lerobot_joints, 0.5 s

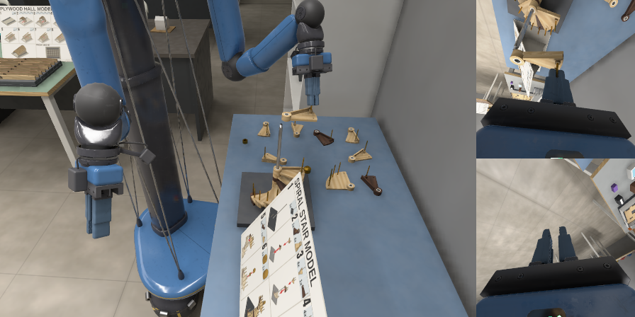R joints 26 -2 133 -17 -105 60, 396 -441 1074, 25 -43 -87, 96 -1 28, 16. L joints 5 5 132 23 -113 -32, 475 168 1101, 37 -33 -87, 66 75 0, 3. Torso joints 786. Base. Camera 841 -549 1544, -52 57 -64, 75 66 -2
{"right_j1.pos": 26.4, "right_j2.pos": -1.7, "right_j3.pos": 132.9, "right_j4.pos": -16.5, "right_j5.pos": -104.8, "right_j6.pos": 60.1, "right_grip.pos": 17, "left_j1.pos": 4.6, "left_j2.pos": 4.6, "left_j3.pos": 131.8, "left_j4.pos": 22.7, "left_j5.pos": -112.9, "left_j6.pos": -32.5, "left_grip.pos": 3, "t1.pos": 785.6, "forward.pos": 0.0, "left.pos": 0.0, "turn_left.pos": 0.0}

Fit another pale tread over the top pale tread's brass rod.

{"right_j1.pos": 26.4, "right_j2.pos": -1.7, "right_j3.pos": 132.8, "right_j4.pos": -16.5, "right_j5.pos": -104.8, "right_j6.pos": 60.0, "right_grip.pos": 17, "left_j1.pos": 2.5, "left_j2.pos": 2.4, "left_j3.pos": 131.7, "left_j4.pos": 21.5, "left_j5.pos": -110.2, "left_j6.pos": -31.9, "left_grip.pos": 0, "t1.pos": 785.6, "forward.pos": 0.0, "left.pos": 0.0, "turn_left.pos": 0.0}
